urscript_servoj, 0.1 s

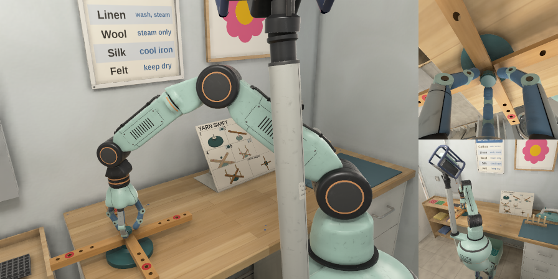R joints -46 39 82 -7 54 -165, 391 415 87, 0 -1 -100, -82 -57 1, 37, tips 0 -26 146, 23 13 146, -23 13 146. Torso joints 284. Base. Camera -417 596 618, 81 -49 -31, -53 -85 -4
servoj([-0.8010, 0.6779, 1.4392, -0.1155, 0.9448, -2.8794])
rq_move(189)
set_thumb([0.000, -0.026, 0.146])
set_index([0.023, 0.013, 0.146])
set_middle([-0.023, 0.013, 0.146])
set_torso([0.284])
set_base([0.000, 0.000, 0.0000])

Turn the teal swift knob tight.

servoj([-0.8010, 0.6779, 1.4391, -0.1154, 0.9447, -2.8784])
rq_move(202)
set_thumb([0.000, -0.022, 0.146])
set_index([0.019, 0.011, 0.146])
set_middle([-0.020, 0.011, 0.146])
